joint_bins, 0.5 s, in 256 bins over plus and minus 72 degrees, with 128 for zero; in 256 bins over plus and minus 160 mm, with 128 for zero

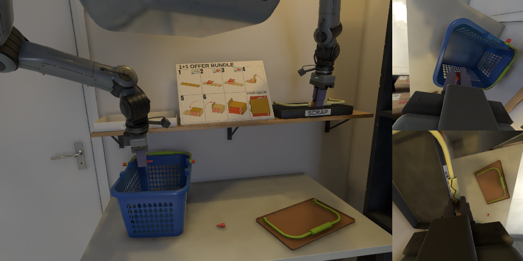R joints 11 118 -85 91 -6 21 -150, 131 -772 1238, 16 -10 -98, -84 51 -19, 16. L joints 65 9 -109 101 -60 -46 -121, 352 -45 1105, 31 -15 -94, 85 -40 34, 13. Torso joints 770. Base. Camera -351 247 1372, 78 -58 -23, -61 -79 -5

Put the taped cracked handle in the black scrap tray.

119 112 150 104 114 135 125 1 128 128 128 128 128 128 128 1 128 128 128 128
